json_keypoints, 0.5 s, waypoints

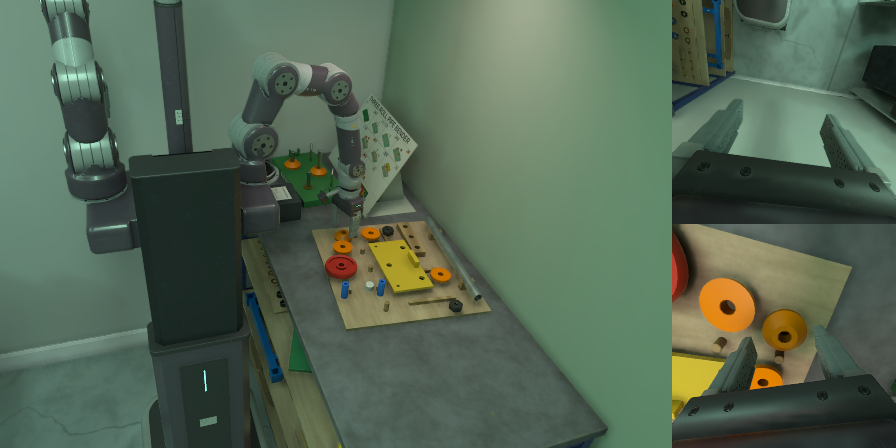R 122 -490 53, 0 0 -100, 95 32 0, 70. L 386 208 367, 0 0 -100, 0 100 0, 94. Base. Camera -1200 84 1082, 75 -31 -58, -33 -94 8
{"right": {"points": [122.3, -489.8, 172.6, 79.3, -504.2, 52.7, 164.6, -475.5, 52.5]}, "left": {"points": [386.5, 207.8, 486.5, 386.3, 264.8, 366.6, 386.3, 150.8, 366.5]}, "base": [0.0, 0.0, 0.000]}

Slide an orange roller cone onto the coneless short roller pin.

{"right": {"points": [122.5, -489.2, 143.0, 79.6, -503.5, 23.1, 164.9, -474.8, 22.9]}, "left": {"points": [386.6, 207.3, 486.6, 386.5, 264.4, 366.6, 386.5, 150.4, 366.5]}, "base": [0.1, 0.0, 0.000]}
